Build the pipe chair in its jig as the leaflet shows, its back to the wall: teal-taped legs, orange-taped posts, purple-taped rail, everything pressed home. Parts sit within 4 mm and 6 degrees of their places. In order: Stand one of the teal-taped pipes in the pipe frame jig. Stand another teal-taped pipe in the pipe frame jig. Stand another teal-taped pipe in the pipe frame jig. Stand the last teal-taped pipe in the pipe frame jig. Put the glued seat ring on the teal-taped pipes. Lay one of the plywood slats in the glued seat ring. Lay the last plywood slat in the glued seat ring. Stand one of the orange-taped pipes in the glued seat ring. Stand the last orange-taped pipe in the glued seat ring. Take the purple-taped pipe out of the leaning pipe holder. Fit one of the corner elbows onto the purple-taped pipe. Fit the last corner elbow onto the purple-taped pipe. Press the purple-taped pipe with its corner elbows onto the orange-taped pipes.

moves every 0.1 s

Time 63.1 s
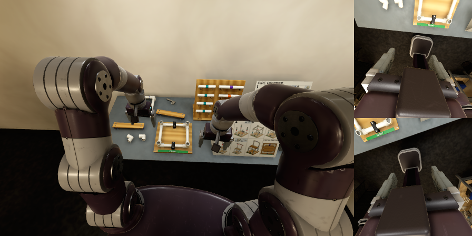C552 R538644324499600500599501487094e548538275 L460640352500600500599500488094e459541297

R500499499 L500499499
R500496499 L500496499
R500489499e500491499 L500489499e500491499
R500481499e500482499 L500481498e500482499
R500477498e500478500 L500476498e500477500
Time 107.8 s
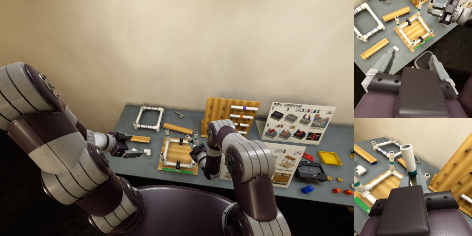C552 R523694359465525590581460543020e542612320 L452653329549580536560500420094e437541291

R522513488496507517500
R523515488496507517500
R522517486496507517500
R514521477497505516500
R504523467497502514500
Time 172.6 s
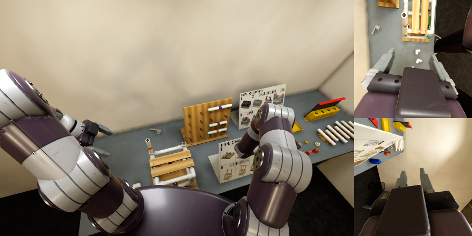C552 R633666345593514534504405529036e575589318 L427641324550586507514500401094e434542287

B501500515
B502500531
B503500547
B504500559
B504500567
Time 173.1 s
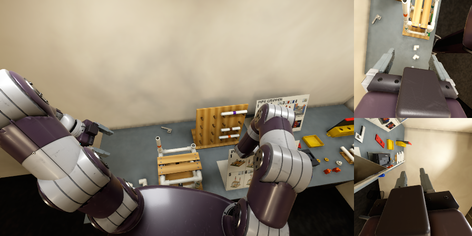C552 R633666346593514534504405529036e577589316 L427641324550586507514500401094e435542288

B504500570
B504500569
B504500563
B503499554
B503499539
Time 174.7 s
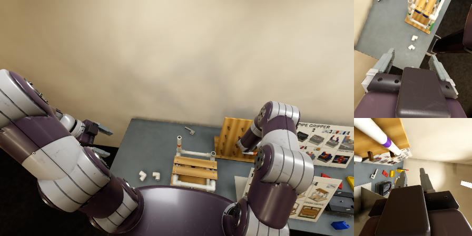C552 R638662353593514534504404529036e577587318 L427641324550586507514500401094e434542287

R512524515
R497543498
R489552487
R487553484
R488553485
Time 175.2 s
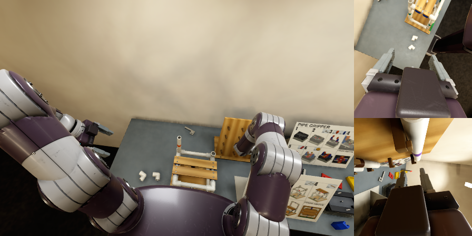C552 R638683353593514534504404529036e578607322 L427641324550586507514500401094e434542287

R490554487
R492554489
R493555490
R494554492
R495552493
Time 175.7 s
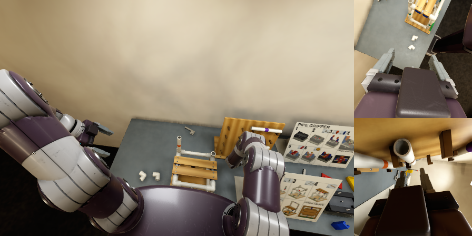C552 R634711348593513533503404529036e576636320 L427641324550586507514500401094e434542287

R496542494
R497530496
R498515498
R499505499
hold
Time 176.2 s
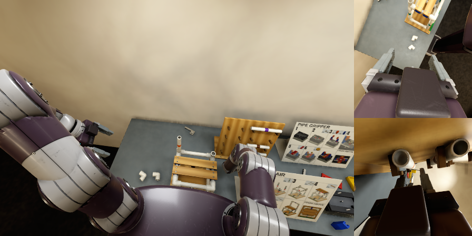C552 R633725347593514534504404529036e574650316 L427641324550586507514500401094e434542287

hold
hold
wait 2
R502501503500496501500
R503503507500493502500
R503504509500492502500
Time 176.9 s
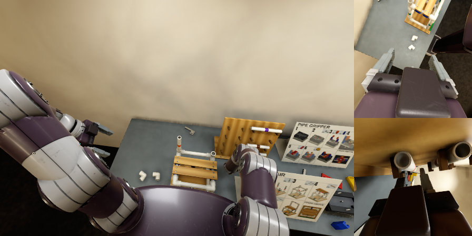C552 R634726349590516540504404529036e576650315 L427641324550586507514500401094e434542287

R502503508500493502500
R501502507500494502500
R501501506500495501500
R501500504500497501500
hold
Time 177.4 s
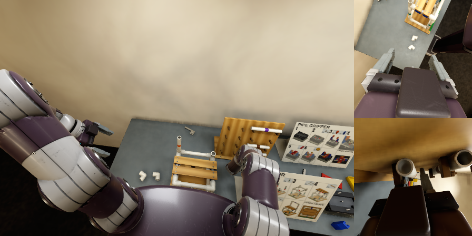C552 R634727353586518547504405530036e578650314 L427641324550586507514500401094e434542287

hold
hold
R500500500500500500464
hold
hold
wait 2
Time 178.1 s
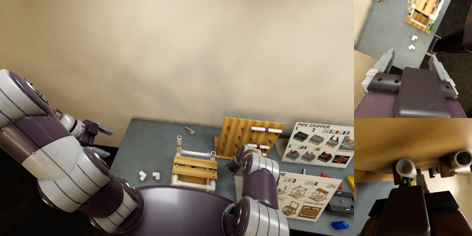C552 R634727353586518547504404529019e578650314 L427641324550586507514500401094e434542287

hold
R500493496500502499500
R500488492500505498500
R500488489500507498500
R499491487500509498500
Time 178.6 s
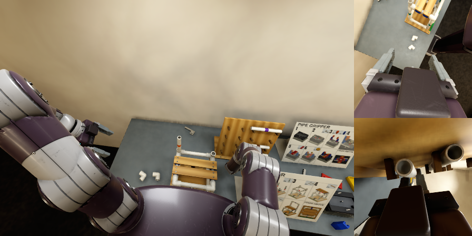C552 R634724349590516541504405530019e577647315 L427641324550586507514500401094e434542287

R500492486500510497500
R501492486500509497500
R507491485500509498500
R511491485501508499500
R509494490
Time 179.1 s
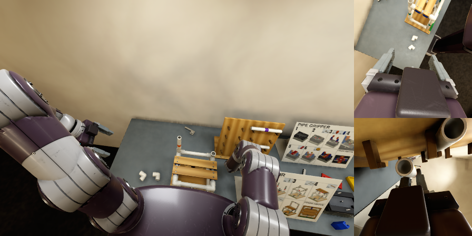C552 R637720342596513527505404528019e576645317 L427641324550586507514500401094e434542287

R504497495
hold
hold
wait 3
R500499500
hold
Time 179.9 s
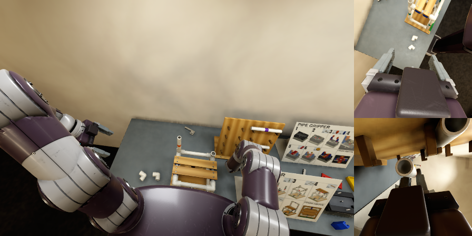C552 R637719342596513526505404528019e577644317 L427641324550586507514500401094e434542287

hold
hold
R507494493501504500500
R514489486502507500500
R519484485504509499500
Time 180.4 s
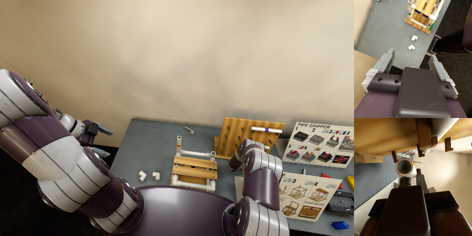C552 R641717339597512520507404526019e579642317 L427641324550586507514500401094e434542287

R521481487506509499500
R522480489507509499500
R522480489507509498500
R524478490508510498500
R528474492508509499500
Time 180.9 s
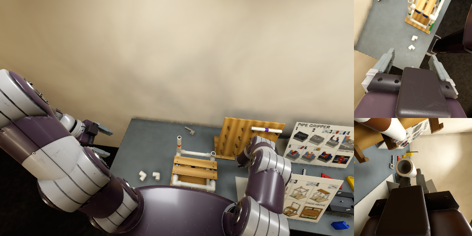C552 R653706334600508505508401512019e585635316 L427641324550586507514500401094e434542287

R533471496507509499500
R536468501506508499500
R536465506507506499500
R533463509508503500500
R525459515510497502500
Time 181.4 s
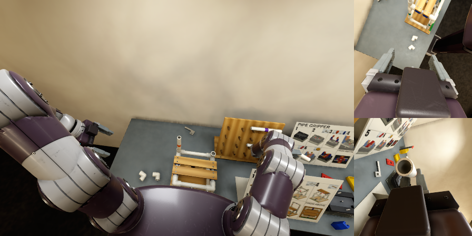C552 R671689337600508496508400498019e594624315 L427641324550586507514500401094e433542287

R517455521512492504500
R509457520513490506500
R502462517513489507500
R494469514513488508500
R489475511512489509500
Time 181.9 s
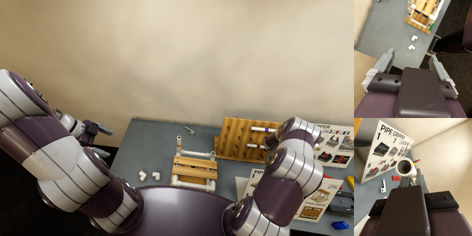C552 R673669347597518519522405477019e597599311 L427641324550586507514500401094e434542287

R482481509512489510500
R476486507511489511500
R470490506510489512500
R466493505510489513500
R461497504509489514500
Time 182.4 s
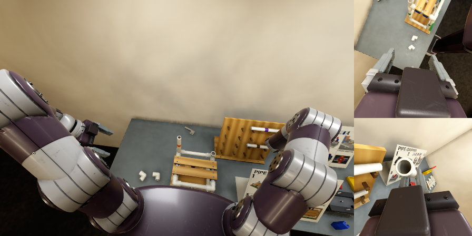C552 R658663350585532541547418466019e592582306 L427641324550586507514500401094e434542287

R457500503507489514500
R453502503506489515500
R450504502506489515500
R446506502505489516500
R443507502504489516500
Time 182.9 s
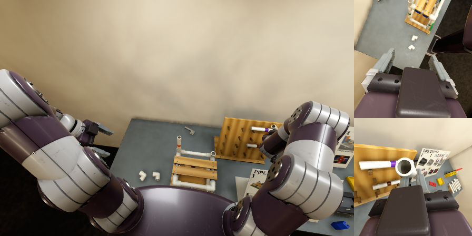C552 R632665352565547560573438470019e585572301 L427641324550586507514500401094e434542287

R441507501502488516500
R440508499501488516500
R440507498500488515500
R439507497499488515500
R439507496498488515500
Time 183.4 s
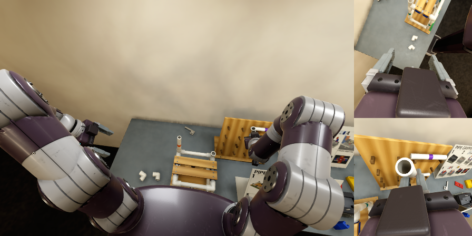C552 R601668352537560571591461486019e575566300 L427641324550586507514500401094e434542287

R440507495497487515500
R440505492496487514500
R440504489495487514500
R440503486493488514500
R442502484492488514500
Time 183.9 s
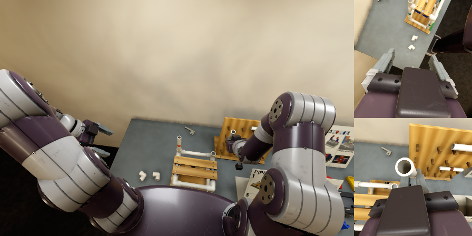C552 R573671347509571570598482506019e565560298 L427641324550586507514500401094e434542287

R445503481491488513500
R452506480491490512500
R470514486493493508500
R488521494
R498516499499499502500
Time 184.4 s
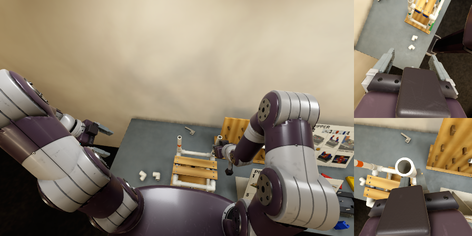C552 R553677340487579560598500521019e560561301 L428641324550586507514500401094e434542287

R500506499
hold
hold
hold
hold
hold
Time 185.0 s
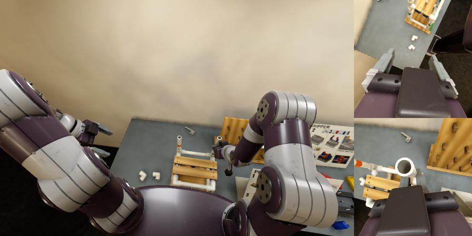C552 R553678340487579560598500521019e560563302 L427641324550586507514500401094e434542287

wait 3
R501499499
hold
hold
R502501498501500500500
R503504497502500500500
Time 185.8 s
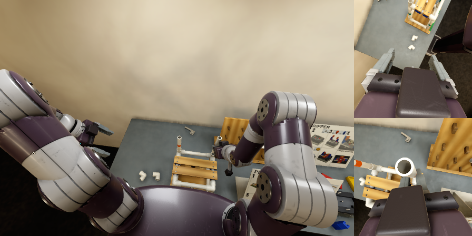C552 R553678340487579560598500521019e561563302 L427641324550586507514500401094e434542287

R503508497
R502511498
R501512499
R500512499
R500512499
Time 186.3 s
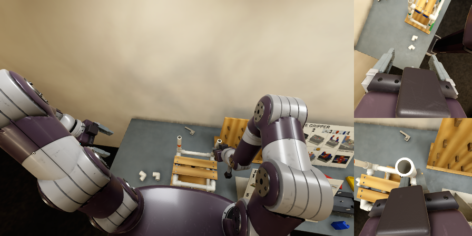C552 R554684339487578561598500521019e562569306 L427641324550586507514500401094e434542287

R500511499
R501509499
R501507499
hold
hold
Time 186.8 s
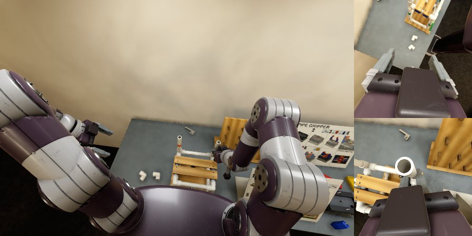C552 R554687340487578562598500521019e563573309 L428641325550586507514500401094e434542288

hold
R501505499499500500516
hold
hold
hold
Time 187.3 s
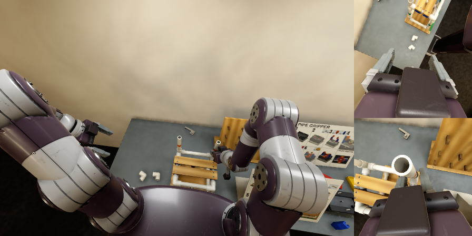C552 R554689339487578561598500521035e563574308 L427641324550586507514500401094e434542287

R500498496
R503494485501500500500e506497498 Le500500499
R510490475502500499500
R527493480504497494500
R543497491506494488500
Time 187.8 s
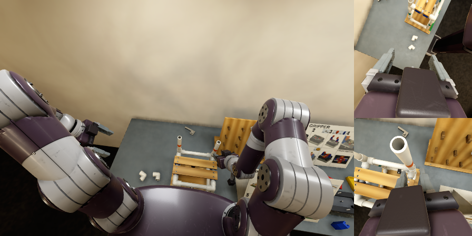C552 R559686332489577563597496523035e569573306 L428641324550586507514500401094e434542287

R550497503506493484500
R550495510506492483500
R547493514506492483500
R544491515507493483500
R541491516507493483500
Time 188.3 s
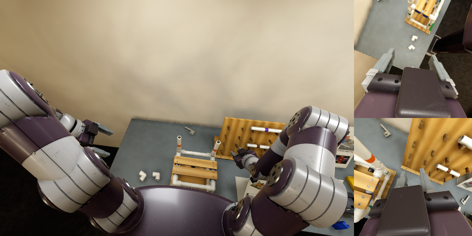C552 R583683338501571571587465534035e584573298 L427641324550586507514500401094e434542287

R539491517507493483500
R537492517506493483500
R535492517506493483500
R533493516507493483500
R531494516507493483500
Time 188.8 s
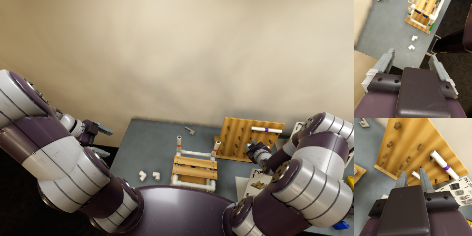C552 R602680347510560579567437539035e591576295 L427641324550586507514500401094e434542287

R530494515507493483500
R529495515507492483500
R528496515507492483500
R527497515507493483500
R526497514507493483500
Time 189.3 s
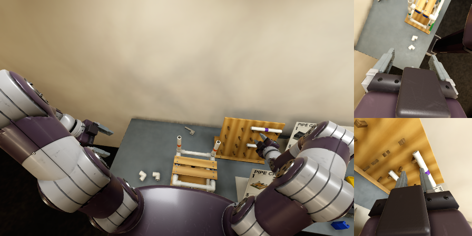C552 R617678356515546588538416538035e598584295 L427641324550586507514500401094e434542287

R525497513507493483500
R524498513507493483500
R523499512506493485500
R518499509505494488500
R513499506504496491500
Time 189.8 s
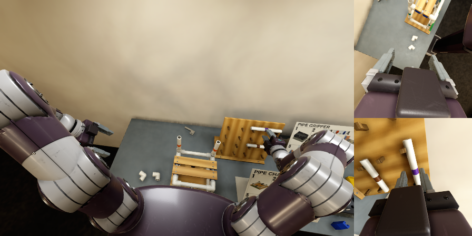C552 R630677363514532594509405531035e604594294 L427641324550586507514500401094e434542287

R506499503502498495500
R501499500
hold
hold
hold
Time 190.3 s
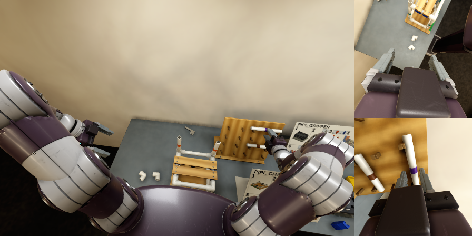C552 R631677364513530595504404529035e605595294 L427641324550586507514500401094e434542287

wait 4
R499498499
hold
R499499500
hold
hold
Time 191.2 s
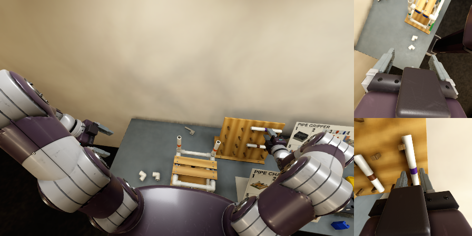C552 R631677364513530595504404529035e605595294 L427641324550586507514500401094e434542287

R500501508501500499500
R501504516501501499500
R501505518
R501503514
R501501507
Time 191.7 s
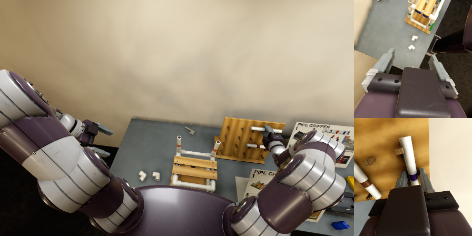C552 R632679371514529595504404528035e604599298 L427641324550586507514500401094e434542287

R500500501
hold
R499499499500500500464
hold
R500499499
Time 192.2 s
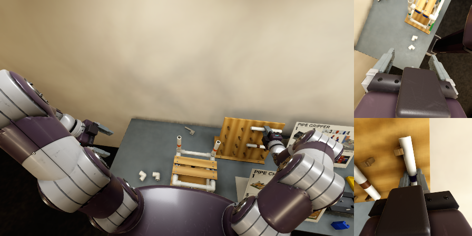C552 R632680372514529595504404529020e603599299 L427641324550586507514500401094e434542287

hold
hold
hold
R498490490 L512503508502497497460
R494482482501499500500 L525507519504494493460
R480477480503495500500 L535511527505491490471
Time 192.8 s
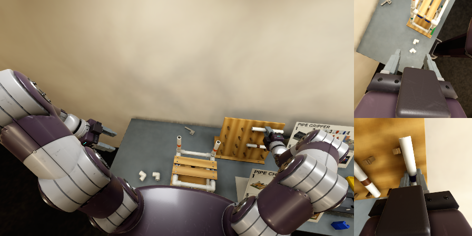C552 R631676368514529595504404528020e603595296 L432642328554584511518502402054e434543289

R466474483505490501500 L541513532506489489500
R455474488507487501500 L543516534505486488500
R451475492508486501500 L541518532503484488500
R449475494509485501500 L538521529501483490500
R449474494509484501500 L534524526499482492500
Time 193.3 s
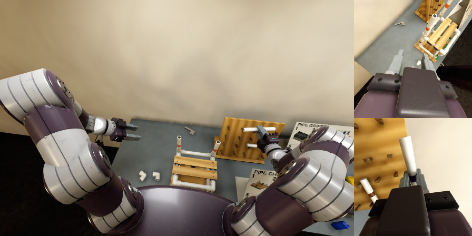C552 R609663362494518598500402518020e599586293 L454652346564571530542501409050e435550301

R450475493509484501500 L530528520497481493500
R450474492508485501500 L526532515495481494500
R450475492508485502500 L522536510493482497500
R452476493508485502500 L518538506491482499500
R461481494507488501500 L515540501490483500500
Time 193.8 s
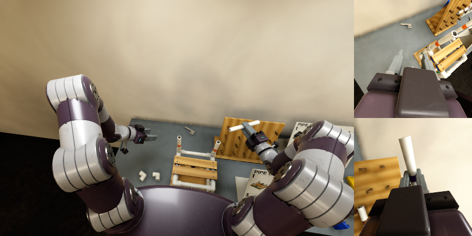C552 R583651359469504595499400504020e592581294 L468670354558570542568487428050e440563314

R473486495505491500500 L512542496489484501500
R485491496 L509543492488484503500
L507543488487485505500
L505543483487486506500
L503543480487487507500
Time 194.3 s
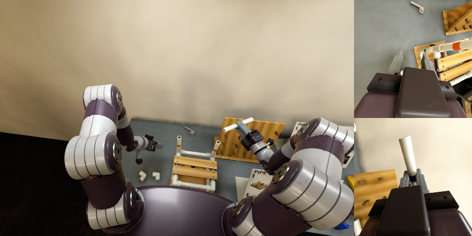C552 R576647358462500592499400500020e590579294 L473693350543582539585478453050e449577324

L501542476486487507500
L499540474486488508500
L497539471486489509500
L496537469486489509500
L495535467486489510500
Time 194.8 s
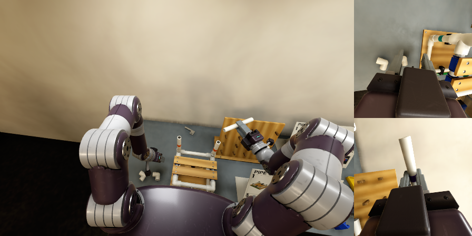C552 R576647358462500592499400500020e590579294 L473715337524594523596482478050e459592329

L493532466487490511500
L492529466487491511500
L492527466488492511500
L493520472490493509500
L494514479493495507500
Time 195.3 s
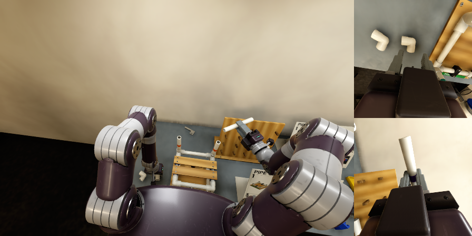C552 R576647358462500592499400500020e590579294 L470730320503600503600497497050e470605329

L496507489496497504500
L498502496
hold
hold
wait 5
L498499499
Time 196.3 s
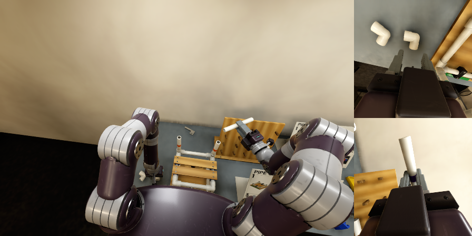C552 R576647358462500592499400500020e590579294 L469732318500600500600500500050e471607329

hold
hold
L499500500
hold
L500501499
L500510500
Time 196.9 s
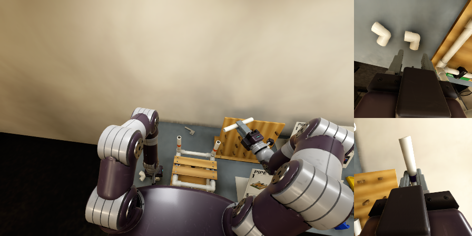C552 R576647358462500592499400500020e590579294 L468732318500600500600500500050e471607329

L501520501500501500500
L501526501
L501527501
L500523501
L499517500
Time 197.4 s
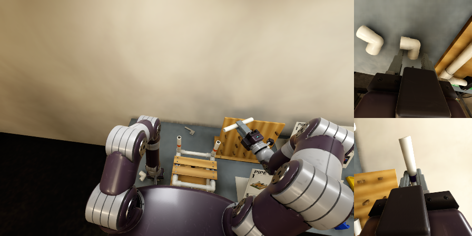C552 R576647358462501592499400500020e590579294 L469745318500600499600500499050e472620330

L499509499
hold
hold
L500499499501500500460
L500500499501500500460
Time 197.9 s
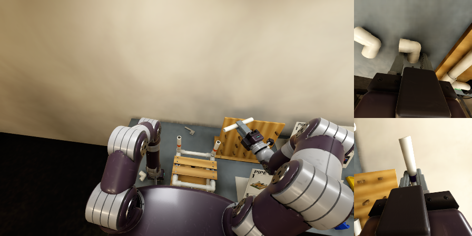C552 R576647358462500592499400500020e590579294 L469748319500600500600500499029e472622330

L499500499500500499460
L499499499500500499490
L499499499500500500490
L499500499500500500490
hold
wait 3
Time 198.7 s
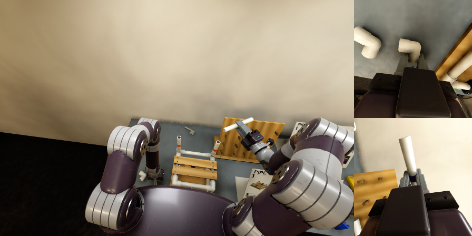C552 R576647358462500592499400500020e590579294 L469748319500600501600500499026e471622330

R484500495501495500500 L500485499
R467500490501490500500 L499470499499499500500
R453499486500485500500 L493468497493497501500
R446499483500482501500 L487473494486495502500
R442499483500480500500e492502505 L485474494483493503500e486476513
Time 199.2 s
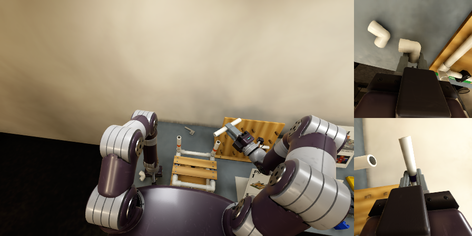C552 R559648353445500583499400499020e585580297 L466736317499600491600501503026e468610331

R442499483500480500500 L485473494482493503500
R443499483500480500500 L488470494481493503500
R444500482500480500500 L491466494481493502500
R445500481500480500500 L491461494481495502500
R446500482500480500500 L492460499483495501500
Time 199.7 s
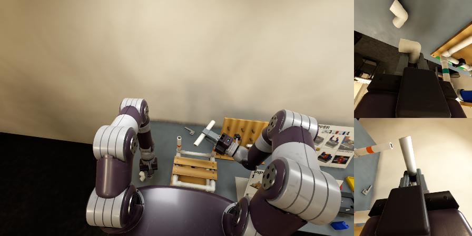C552 R529649344419500559499400499020e573580303 L460720314498591459599508513026e461598335

R446501482500480500500 L493464518493496501500
R447503483500480500500 L494470538503497500500
R447505484500481500500 L496471547508497500500
R446506484500481500500e464508517 L497469549510498500500e497484496
R447508485500481500500e479504510 L499466546510499500500e498471492
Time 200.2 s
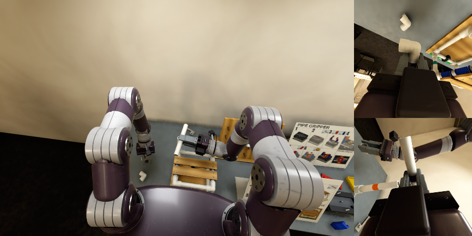C552 R500651336404500527500400499020e556583310 L458703332500592462598508519026e458584333

R449510486500482500500e463513513 L502462542510500499500e500483495
R458509489500485500500e478508508 L505459540510501499500e503471488
R470507493500490500500e478510507 L508458538510502499500e502483492
R485504495500495500500e489505503 L512457537510503499500e507474487
Re496503502 L516458536511503499500e504486492
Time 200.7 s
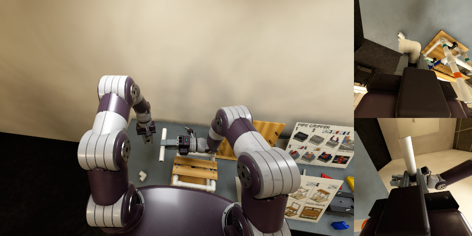C552 R481655332400500504500400499020e543588314 L461682353501598479598503517026e460569326

R501499499 L520458535513504499500
L523458531513505498500
L527457522511506498500
L532460510508508497500
L538469495507510497500
